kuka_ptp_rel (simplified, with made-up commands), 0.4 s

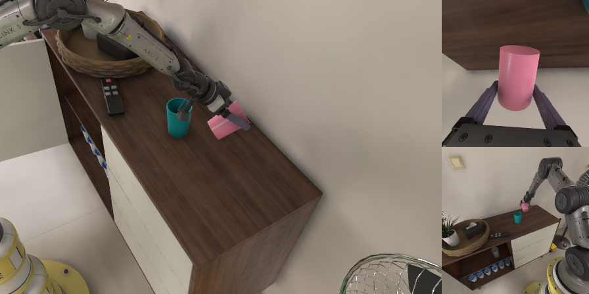R joints 13 44 14 77 1 -2 -1, 679 -156 409, 70 -16 -69, 22 97 0, 70. Camera 132 -703 1089, 47 51 -72, 81 -57 13

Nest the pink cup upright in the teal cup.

PTP_REL {A1 -1.70, A2 -7.48, A3 7.52, A4 10.48, A5 1.25, A6 -25.74, A7 -0.97}
GRIP(63.8)
